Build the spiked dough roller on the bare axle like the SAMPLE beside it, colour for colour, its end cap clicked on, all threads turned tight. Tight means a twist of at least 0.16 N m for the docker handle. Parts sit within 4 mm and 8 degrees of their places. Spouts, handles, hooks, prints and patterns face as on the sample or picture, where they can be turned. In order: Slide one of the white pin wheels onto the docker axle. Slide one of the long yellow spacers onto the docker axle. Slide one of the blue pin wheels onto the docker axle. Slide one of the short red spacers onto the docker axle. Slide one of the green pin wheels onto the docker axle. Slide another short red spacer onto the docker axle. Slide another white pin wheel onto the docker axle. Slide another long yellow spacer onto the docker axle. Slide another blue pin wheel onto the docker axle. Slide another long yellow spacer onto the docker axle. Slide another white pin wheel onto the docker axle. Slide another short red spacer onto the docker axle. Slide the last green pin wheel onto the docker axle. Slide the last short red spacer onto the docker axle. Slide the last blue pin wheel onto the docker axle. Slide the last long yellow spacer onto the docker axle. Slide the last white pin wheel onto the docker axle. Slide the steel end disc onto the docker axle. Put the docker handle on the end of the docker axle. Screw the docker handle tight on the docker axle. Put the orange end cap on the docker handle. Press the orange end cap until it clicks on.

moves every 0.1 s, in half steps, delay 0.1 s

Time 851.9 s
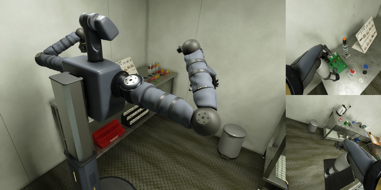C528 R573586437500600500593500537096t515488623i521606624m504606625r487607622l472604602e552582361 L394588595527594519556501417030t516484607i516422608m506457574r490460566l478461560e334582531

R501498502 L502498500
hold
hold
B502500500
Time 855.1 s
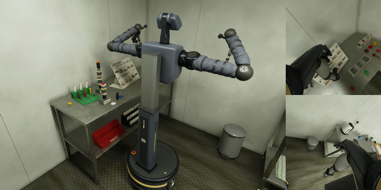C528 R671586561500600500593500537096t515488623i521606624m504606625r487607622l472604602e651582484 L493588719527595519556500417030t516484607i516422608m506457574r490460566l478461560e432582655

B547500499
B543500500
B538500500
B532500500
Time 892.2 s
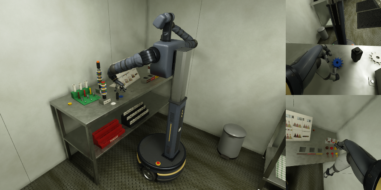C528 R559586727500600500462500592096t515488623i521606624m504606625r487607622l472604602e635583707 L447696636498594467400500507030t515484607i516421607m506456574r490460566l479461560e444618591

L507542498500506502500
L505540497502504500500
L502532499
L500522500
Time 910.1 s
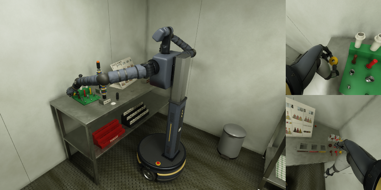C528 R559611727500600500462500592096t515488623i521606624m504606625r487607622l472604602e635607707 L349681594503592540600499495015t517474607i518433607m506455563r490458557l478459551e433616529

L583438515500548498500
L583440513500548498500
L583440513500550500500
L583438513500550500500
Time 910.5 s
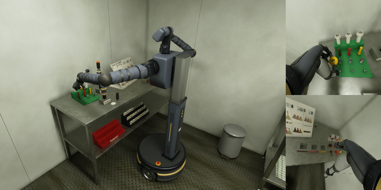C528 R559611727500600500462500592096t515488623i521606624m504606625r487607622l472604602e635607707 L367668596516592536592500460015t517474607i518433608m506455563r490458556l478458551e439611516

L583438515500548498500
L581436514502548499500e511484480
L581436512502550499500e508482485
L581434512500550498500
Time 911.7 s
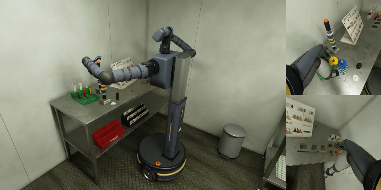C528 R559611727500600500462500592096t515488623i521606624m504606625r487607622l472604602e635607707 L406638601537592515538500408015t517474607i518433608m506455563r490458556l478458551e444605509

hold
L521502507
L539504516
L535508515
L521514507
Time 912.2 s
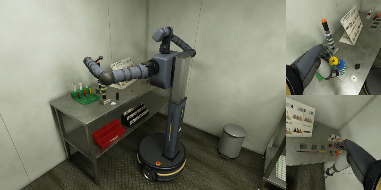C528 R559611727500600500462500592096t515488623i521606624m504606625r487607622l472604602e635607707 L410639603537591515538500408015t517474607i518433608m506455563r490458556l478458551e444605508

L508520502500500498500
L500526500
L498528500
L500526500
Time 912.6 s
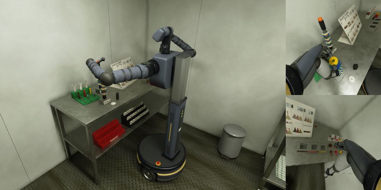C528 R559611727500600500462500592096t515488623i521606624m504606625r487607622l472604602e635607707 L413643604538591515538500408015t517474607i518433608m506455563r490458556l478458551e445606507

L502516500
hold
hold
hold
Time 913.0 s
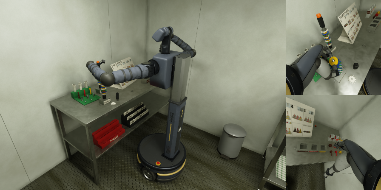C528 R559611727500600500462500592096t515488623i521606624m504606625r487607622l472604602e635607707 L413647604538591515538500408015t517474607i518433608m506455563r490458556l478458551e445607507

L500510500
L500520500
L500522500
L500518500
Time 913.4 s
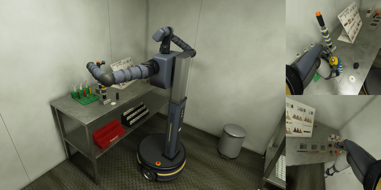C528 R559611727500600500462500592096t515488623i521606624m504606625r487607622l472604602e635607707 L413649604538591515538500408015t517474607i518433608m506455563r490458556l478458551e445607507

L500510500
hold
hold
Lt500494497i501507497
Lt500498499i500503499
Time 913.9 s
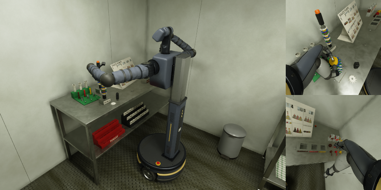C528 R559611727500600500462500592096t515488623i521606624m504606625r487607622l472604602e635607707 L413651604538591515538500408015t517474607i518433608m506455563r490458556l478458551e445608507

Lt500501500i500499500
Lt500503500i500498500
Lt500504500i500497500
Lt499505500i499496500
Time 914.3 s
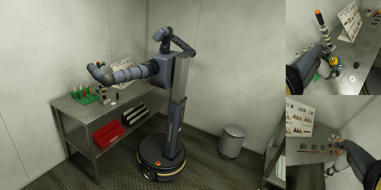C528 R559611727500600500462500592096t515488623i521606624m504606625r487607622l472604602e635607707 L413651604538591515538500408018t517476607i518431608m506455563r490458556l478458551e445608507

Li499495500m500501505r500500503l500502504
Lm500502507r500501504l500501503
Lm500502508r500502507l501502506
Lm500500506r500501504l501501503
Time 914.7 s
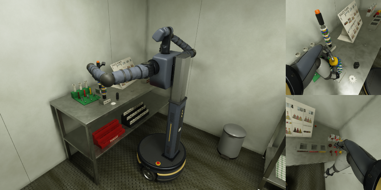C528 R559611727500600500462500592096t515488623i521606624m504606625r487607622l472604602e635607707 L413651604538591515538500408024t516480607i517426608m506457568r490458559l478460554e445608507

Lm500499504r500500504l500500502
Lr500500502l500500502
Lr500500502l501501502
L498498500t499503500i499496500m500500501r500500502l501501503
L495484497t499504501r500500502
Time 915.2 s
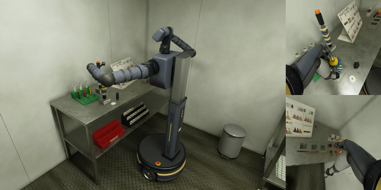C528 R559611727500600500462500592096t515488623i521606624m504606625r487607622l472604602e635607707 L413651604538591515538500408024t516480607i517426608m506456573r490459564l478461558e445608507

L485470494
L459468483500498500500t500502500r500501501
L433474471500494500500
L417476462500480502500
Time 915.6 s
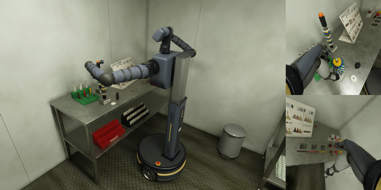C528 R559611727500600500462500592096t515488623i521606624m504606625r487607622l472604602e635607707 L408646602538591516539500408030t516484607i516422608m506456574r490459566l479461560e444607508

L412474457499464504500e501490496
L413472451497458503500e506488493
L421474447498458501500e505492495
L439486447500464502500e511498488
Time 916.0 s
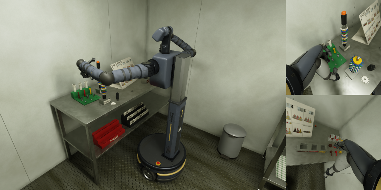C528 R559611727500600500462500592096t515488623i521606624m504606625r487607622l472604602e636606707 L389640593532592523559500419030t516484607i516422608m506456574r490460566l479461560e444606508

L463502449500470502500e518500478
L499526456498470501500
L533548469497468503500
L560564482497462503500
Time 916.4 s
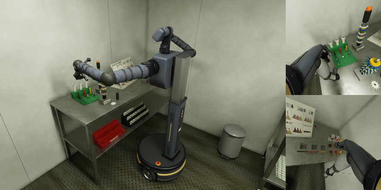C528 R558611727500600500462500592096t515488623i521606624m504606625r487607622l472604602e635607707 L380641582525592529577499437030t516484607i516422608m506456574r490460566l479461560e448605503

L574570494498458501500
L577572505498458500500
L578572511498458500500
L577572515498458500500
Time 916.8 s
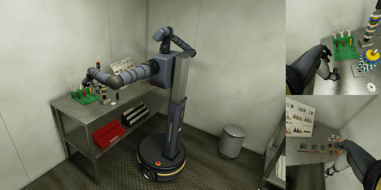C528 R559611727500600500462500592096t515488623i521606624m504606625r487607622l472604602e635607707 L395656580514593533593500463030t516484607i516422608m506456574r490460566l479461560e460605492

L576572519498458501500
L575570523498456501500
L574568527498456500500
L571568528498456500500
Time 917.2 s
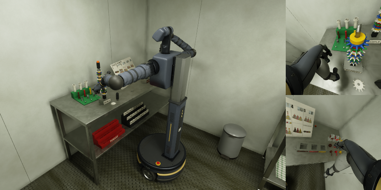C528 R559611727500600500462500592096t515488623i521606624m504606625r487607622l472604602e635607707 L412672584502594534600500495030t516484607i516422608m506456574r490460566l479461560e460606492

L571568530498456501500e425540574
L572566535498456501500e419552599
L567560536498458500500e427560609
L552550530498468500500e449556594
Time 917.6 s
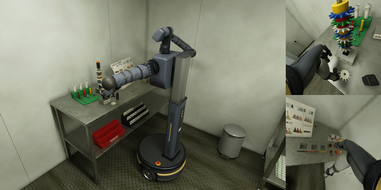C528 R559611727500600500462500592096t515488623i521606624m504606625r487607622l472604602e635607707 L427687591491594532596500527030t516484607i516422608m506456574r490460566l479461560e445615508

L534532521498478500500e471542567
L520518511500488500500e486524540
L509510504500494500500
L504504501
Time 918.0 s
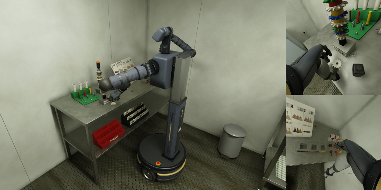C528 R559611727500600500462500592096t515488623i521606624m504606625r487607622l472604602e635607707 L436695596485595529590500544030t516484607i516422608m506456574r490460566l479461560e437624524

hold
hold
hold
hold
L495516497
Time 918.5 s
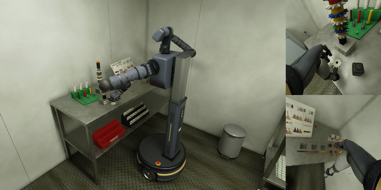C528 R559611727500600500462500592096t515488623i521606624m504606625r487607622l472604602e635607707 L437696596485595529589500545030t516484607i516422608m506456574r490460566l479461560e437625525

L493532496500502500500
L493540494500504498500
L495540497
L497534497
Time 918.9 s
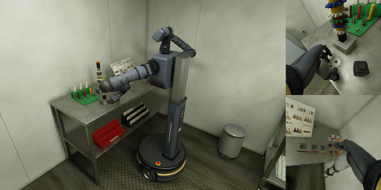C528 R559611727500600500462500592096t515488623i521606624m504606625r487607622l472604602e635607707 L435703595486595529590500544030t516484607i516422608m506456574r490460566l479461560e438627524

L500522500
L502510500
hold
L500502500
hold
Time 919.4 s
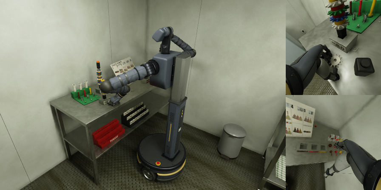C528 R559611727500600500462500592096t515488623i521606624m504606625r487607622l472604602e635607707 L435707595486595529590499544030t516484607i516422608m506456574r490460566l479461560e438629525

hold
Lt501495500i501505500
hold
Li501505500
Lt499498499i500504499r500500499
Lt500489497i502512496m500500498r500500497l500499498
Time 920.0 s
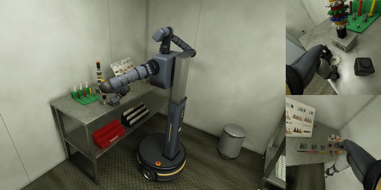C528 R559611727500600500462500592096t515488623i521606624m504606625r487607622l472604602e635607707 L435707595486595529590499544025t517481607i517426608m506456574r490460566l479461560e438629525

Lt501480494i503519491m500500497l501500497
Lt502478493i504520490m500500497r500500497l501500497
Lt502478493i504521490m500500497r500500497l501500497
Lt502476491i504522490m500500497r500500497
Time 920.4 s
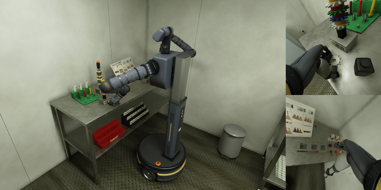C528 R559611727500600500462500592096t515488623i521606624m504606625r487607622l472604602e635607707 L435707595486595529590499544020t517478606i517429606m506456571r490460563l479461557e438629525

Lm500500497r500500497l500500498
Lt501477491m500500497r500500497l500500498
L498490500t502479491i504520491m500500497l500499498
L499470498t502480492i504519492m500500497r500499497l500499498
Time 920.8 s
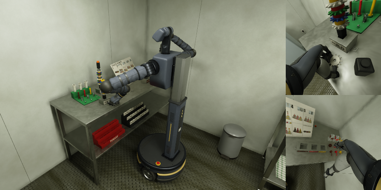C528 R559611727500600500462500592096t515488623i521606624m504606625r487607622l472604602e635607707 L435707595486595529590499544020t517477607i517429607m506456568r490460560l479461554e438629525

L494442492500504500500t501481492i503517493m500500497l500499498e504464470
L487420478500510500500t500486494i501513495m500500497r500499498l500499498e515444448
L479408468500516500500t499491496i500508497m500500497r500499498l500499498
L473408460500520500500t499493497i500506498m500499498
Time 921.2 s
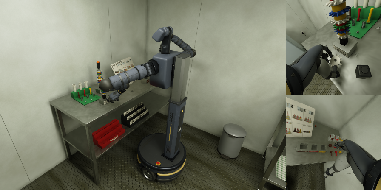C528 R559611727500600500462500592096t515488623i521606624m504606625r487607622l472604602e635607707 L434695593488595530591499540019t518477608i518430607m506456564r490459557l479459552e439621518

L466410456500520500500t499494497r499499499l500499499
L461412457500522500500r499498500l500499500
L458414462500524500500t499494498i501505499
L455414466500526500500t499495498
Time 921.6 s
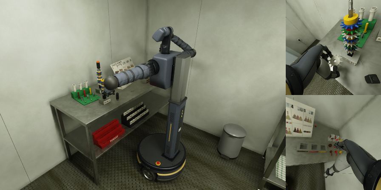C528 R559611727500600500462500592096t515488623i521606624m504606625r487607622l472604602e635607707 L426675584493595531597499526020t518478607i517430607m506455562r490458556l478458550e454609497

L450412469500526500500t499494498i501506498
L446412476500524502500t499493497i501507497
L447414491500524502500t499495498i501505498
L449416508500522500500t499496498
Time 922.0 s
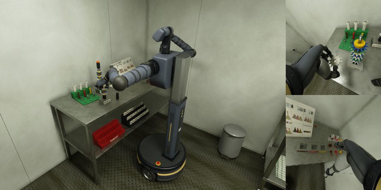C528 R559611727500600500462500592096t515488623i521606624m504606625r487607622l472604602e635607707 L416655577498595532600500507020t518478607i517430607m506455562r490457556l478458551e468605487

L461428531500520500500
L482448555500516500500
L501470560500512500500
L514488551500508500500
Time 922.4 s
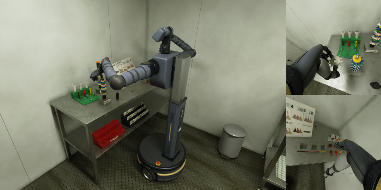C528 R559611727500600500462500592096t515488623i521606624m504606625r487607622l472604602e635607707 L408639583503595532600500492020t518478607i517430608m506455562r490457556l478458551e461605491

L516498533
L512502518500502500500
L506502508
hold
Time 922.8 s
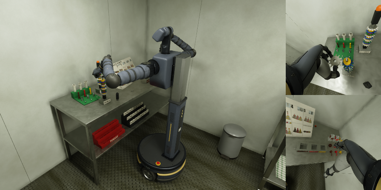C528 R559611727500600500462500592096t515488623i521606624m504606625r487607622l472604602e635607707 L411638591504595532599500488020t518478607i517430608m506455562r490457556l478458551e456605496

hold
hold
L500500500
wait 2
L502500523499502498500
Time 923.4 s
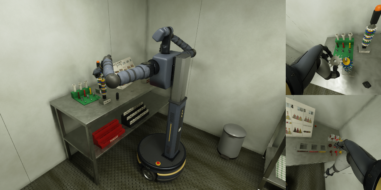C528 R559611727500600500462500592096t515488623i521606624m504606625r487607622l472604602e635607707 L411638592505595532599499487020t518478607i517430608m506455562r490457556l478458551e455605496

L505500547497502495500
L506504551498502493500
Re500500502 L504508540e471494534
L503512521499500498500
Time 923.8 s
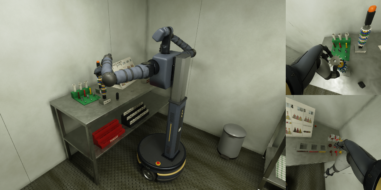C528 R559611727500600500462500593096t515488623i521606624m504606625r487607622l472604602e635607707 L412639601509595530599495486020t518478607i517430608m506455562r490457556l478458551e449605503

L503516505
L502524500
L500530500
L500530500
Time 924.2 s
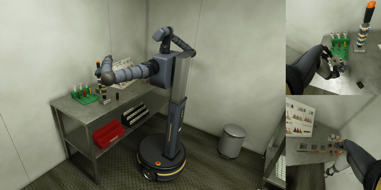C528 R559611727500600500462500592096t515488623i521606624m504606625r487607622l472604602e635607707 L413643602509595530599495486020t518478607i517430608m506455562r490457556l478458551e447605505

L500526500
L500516500
hold
hold
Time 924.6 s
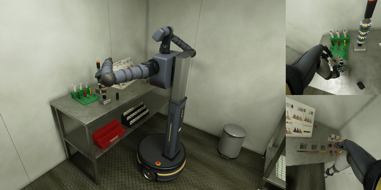C528 R559611727500600500462500592096t515488623i521606624m504606625r487607622l472604602e635607707 L412648602509595530599495486020t518478607i517430608m506455562r490457556l478458551e447606505

hold
Lt499498499i500503499
Lt500500501i500501500
Lt500502500i500498500
Lt500503500i500497500
Lt499504500i500496500
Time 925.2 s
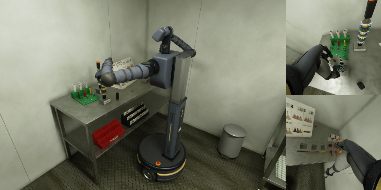C528 R559611727500600500462500592096t515488623i521606624m504606625r487607622l472604602e635607707 L412648602509595530599495486021t518478607i517430608m506455562r490457556l478458551e447606504

Lt498504500i499495500m500501503r500501502l500501501
Lm500502507r500500504l501503503
Lm500502507r500501503l500502504
Lm500501507r500502506l501502506
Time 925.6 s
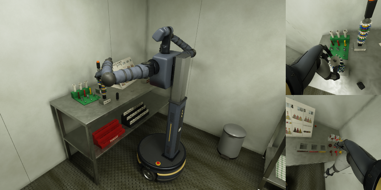C528 R559611727500600500462500592096t515488623i521606624m504606625r487607622l472604602e635607707 L412648602509595530599495486028t517483607i516424608m506456565r490458558l478459552e447606504

Lm500499505
Lm500499504r500500503l501500504
Lr500500502l500500502
Lt500499500r500500502l500500502
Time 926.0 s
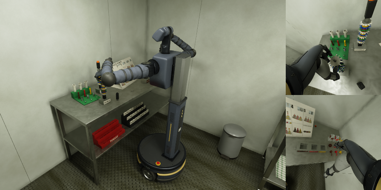C528 R559611727500600500462500592096t515488623i521606624m504606625r487607622l472604602e635607707 L412648602509595530599495486028t516483607i516423608m506457573r490459563l479461558e447606504

L501490496t500501500i500498500m500500501
L499476489r500500502
L497470472
L494474451
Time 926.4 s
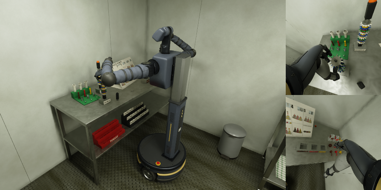C528 R559611727500600500462500592096t515488623i521606624m504606625r487607622l472604602e635607707 L412646601509595530599495486030t516484607i516422608m506457574r490459566l478461560e448606504

L496476450502502500500
L503472466502504500500
L513458497500508500500
L529444530500516500500
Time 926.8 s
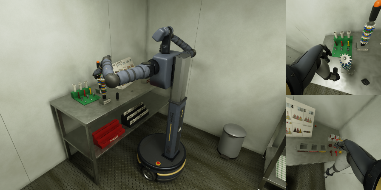C528 R559611727500600500462500592096t515488623i521606624m504606625r487607622l472604602e635607707 L412639592509595530599495485030t516484607i516422608m506457574r490459566l478461560e455605496

L541444560502522500500
L544458577502524499500
L544482586502526499500e452488558
L543506589502530500500e454492559
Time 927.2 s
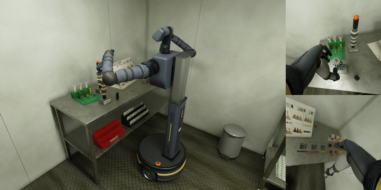C528 R559611727500600500462500592096t515488623i521606624m504606625r487607622l472604602e635607707 L420628603514595530595495470030t516484607i516422608m506457574r490459566l478461560e448603504

L541526589504532501500e460500560
L540542587504534499500e465506557
L539552582504536499500e469510556
L536560577504536499500
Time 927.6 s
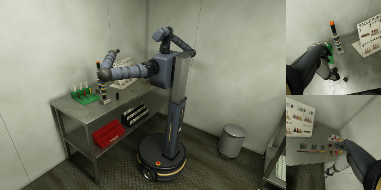C528 R559611727500600500462500592096t515488623i521606624m504606625r487607622l472604602e635607707 L430633623521594527585496448030t516484607i516422608m506457574r490459566l478461560e438603517

L536566571504536501500
L537570567504536501500
L538574563504538499500
L540576562504538499500
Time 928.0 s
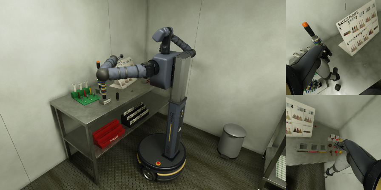C528 R559611727500600500462500592096t515488623i521606624m504606625r487607622l472604602e635608708 L438647639528594522567498426030t516484607i516422608m506457574r490459566l478461560e433608530

L541578558502536500500
L544578555502534500500
L547578551502534499500e494536563
L550576548502534499500e497534559
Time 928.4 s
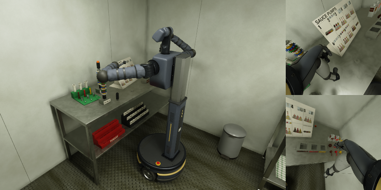C528 R559611727500600500462500592096t515488623i521606624m504606625r487607622l472604602e635608708 L448664652534593515544498410030t516484607i516422608m506457574r490459566l478461560e430616543

L553576544502530500500e501538560
L558576541502528500500e506542559
L562572539502526500500e509542560
L567570536502524500500e514542559
